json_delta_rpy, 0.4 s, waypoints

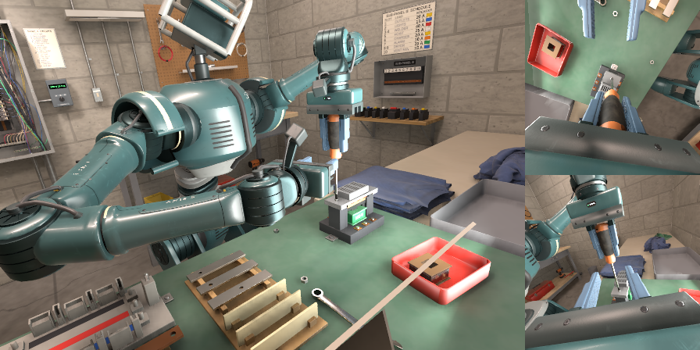R 398 -74 220, -4 100 -5, 100 4 0, 44. L 386 28 231, 1 0 -100, -99 14 -1, 33. Base. Camera 643 -582 401, -58 75 -33, 81 58 -10

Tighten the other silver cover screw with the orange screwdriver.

{"right": {"position": {"x": 0.4, "y": 0.2, "z": 0.1}}, "left": {"position": {"x": 1.7, "y": 1.1, "z": -5.1}, "rotation": {"roll": -0.2, "pitch": 0.6, "yaw": -53.8}, "grip": 0.00}, "base": {"forward": -0.1, "left": -0.1, "turn_left": 0.0}}
